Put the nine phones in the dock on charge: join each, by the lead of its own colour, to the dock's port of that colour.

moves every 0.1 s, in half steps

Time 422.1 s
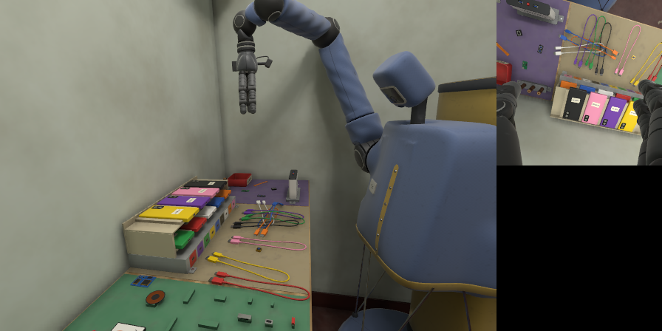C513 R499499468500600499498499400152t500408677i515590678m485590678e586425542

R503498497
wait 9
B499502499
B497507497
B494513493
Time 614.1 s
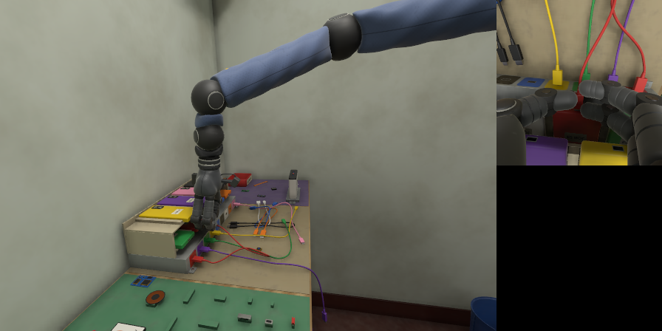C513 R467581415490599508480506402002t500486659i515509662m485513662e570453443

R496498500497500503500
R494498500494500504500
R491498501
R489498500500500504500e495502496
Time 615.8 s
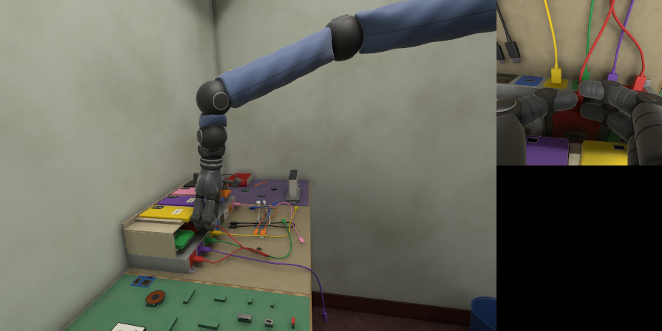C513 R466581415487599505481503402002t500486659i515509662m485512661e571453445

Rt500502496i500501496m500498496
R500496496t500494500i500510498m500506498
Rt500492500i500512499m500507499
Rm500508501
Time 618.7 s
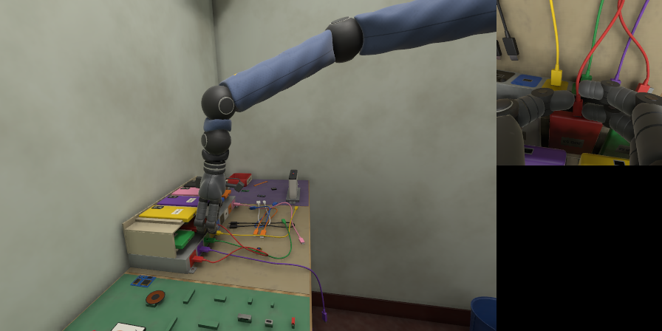C513 R467584415484598506488504401005t500483658i515507660m485514659e573454448

Rt500520488i500484490m500485492
hold
Rt500518489
R496496498i500485491m500485492
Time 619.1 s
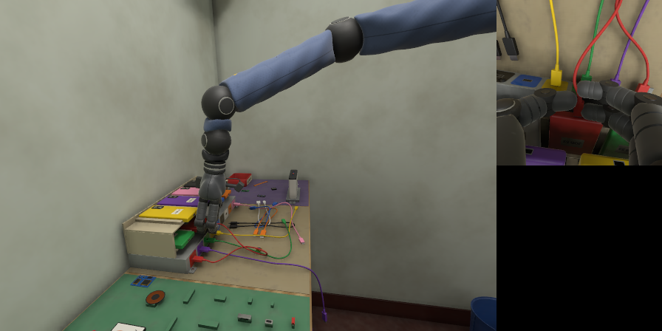C513 R467584415484599506489504401001t500486657i515506659m485513659e573454448

R492496499
R489496500
R487496501
hold
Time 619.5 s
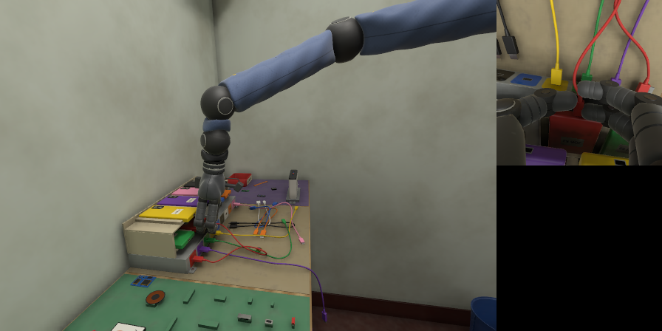C513 R467584415484599506489504401001t500486657i515506659m485513659e573455447

hold
R494494500
R499494497
R501494498t500512493i500492494m500490495
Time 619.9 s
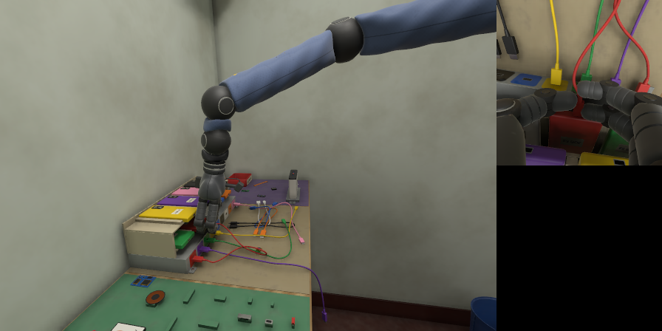C513 R467584415483598506489504401001t500486657i515506659m485513659e573454447

Rt500501498i500504499m500499499
Rt500494501i500512501m500506501
Rt500493502i500513501m500506501
Rt500493502i500511501m500506501
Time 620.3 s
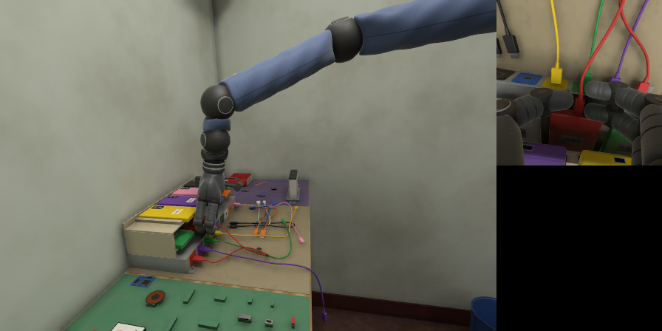C513 R466584415484598506489504401016t500480659i515518660m485518660e573454447

R501498498t500497500i500505500m500503500
Ri500501500m500501500
Rt500501500i500499500
hold
Ri500499500
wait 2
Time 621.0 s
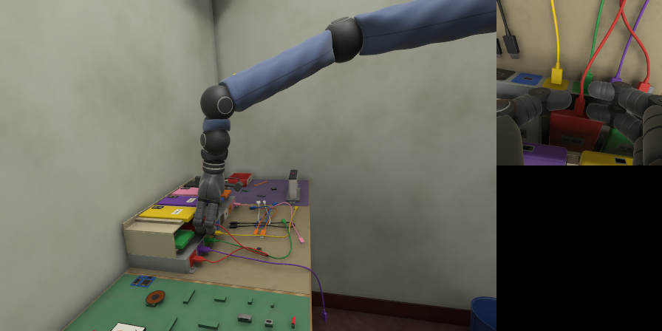C513 R466584416484598506489504401019t500479659i515520660m485520660e573454447

R516480494
R534464492
R556456500500510500500e531470539
R578460506498522499500e542476550
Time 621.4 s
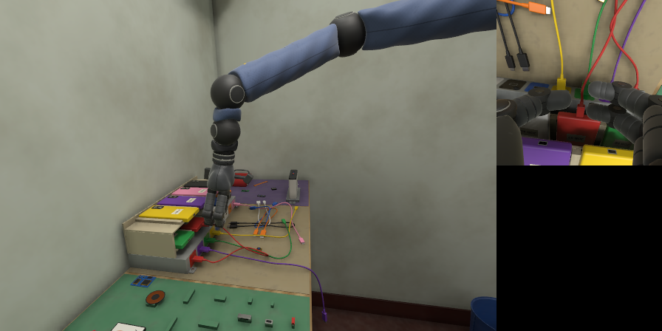C513 R476577415483598507483504401018t500479659i515520660m485520660e578449453

R587476530498542499500
R591494551499560497500
R594510561497570497500
R591508564496574498500
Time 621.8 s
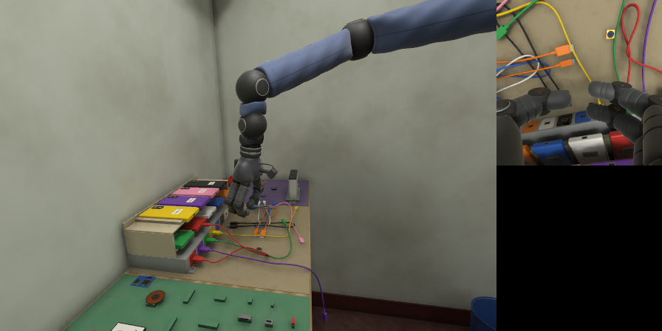C513 R496576427488599511441502419018t500479659i515520660m485520660e591450467

R588510565496574498500e555516549
R588510565499574497500
R589508563499572497500
R585512561498570499500e557502541
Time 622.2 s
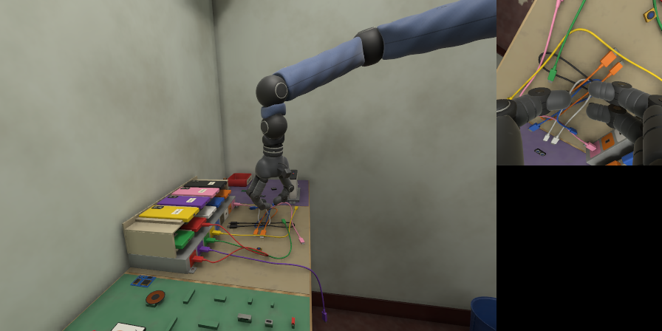C513 R516579441495599514407500463018t500479659i515520660m485520660e605454478

R568520550498556499500e539488527
R547522533498538499500e525500517
R522512516501520498500
R507504503501506498500
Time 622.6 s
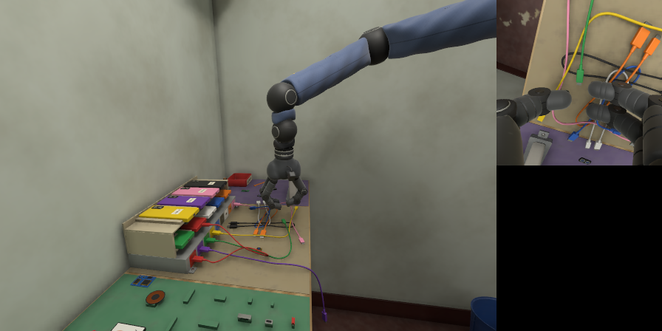C513 R525583448498599514401500487018t500479659i515520660m485520660e612453482

hold
hold
R503518488496500494500
R501542481494502489500t500502499i500498499m500498499
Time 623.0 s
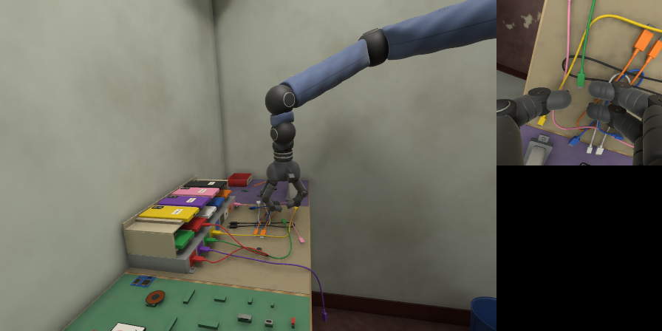C513 R525586446502599511401503488018t500479659i515520660m485520660e611454482

R500548480494502489500t500501500i500498500m500498500
R498542484495502491500t500503498i500498499m500498499
R500534489495502496500t500506497i500496498m500496498
R502524494t500500501i500500501m500500501
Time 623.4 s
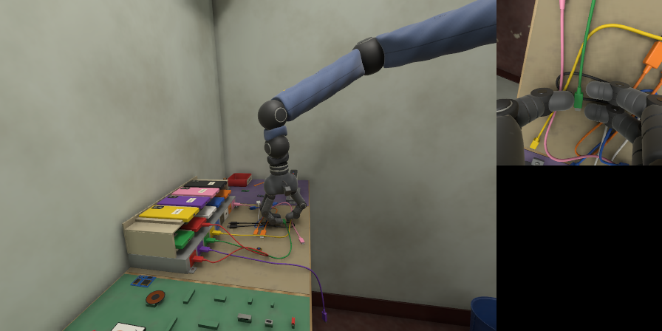C513 R525596444507599507401508489011t500484657i515516659m485517659e606461478

R503510497500500500500t500498502i500501501
Rt500497502m500501501
hold
hold
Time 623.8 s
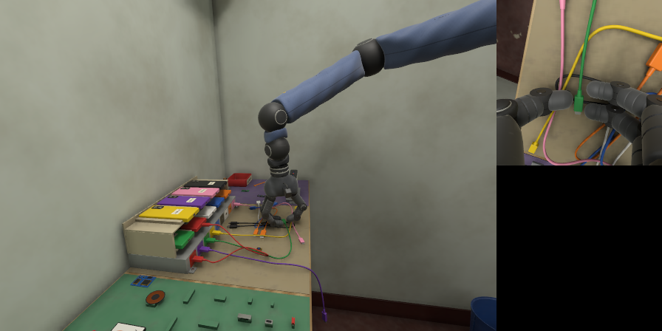C513 R525597444507599508401508489014t500481659i515518660m485518660e606462478

hold
hold
Rt500506500i500495500m500495500
hold
